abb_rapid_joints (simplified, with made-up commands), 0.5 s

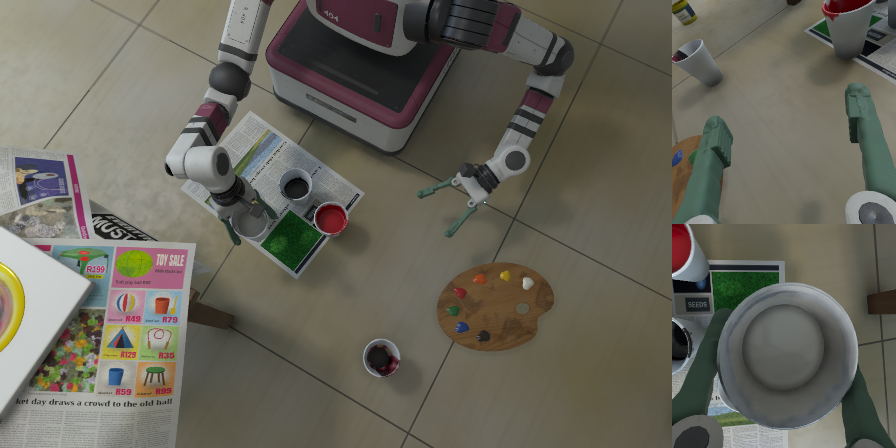R joints 52 3 64 -152 97 -47, 554 -4 184, 16 38 -91, 92 -39 0, 82. L joints -40 44 103 -42 28 -115, 309 340 126, 82 -44 -37, -50 -86 -9, 100. Torso joints 10. Camera 701 301 1245, -22 -13 -97, -49 87 -1
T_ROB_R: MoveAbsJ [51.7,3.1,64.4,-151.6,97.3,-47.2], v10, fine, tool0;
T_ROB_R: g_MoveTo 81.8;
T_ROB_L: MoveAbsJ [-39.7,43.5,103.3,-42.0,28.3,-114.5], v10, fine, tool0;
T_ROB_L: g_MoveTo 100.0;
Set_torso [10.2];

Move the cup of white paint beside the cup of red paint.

T_ROB_R: MoveAbsJ [53.9,-4.4,41.8,-156.5,76.9,-53.0], v200, fine, tool0;
T_ROB_R: g_MoveTo 81.0;
T_ROB_L: MoveAbsJ [-39.7,43.5,103.3,-41.9,28.4,-114.7], v10, fine, tool0;
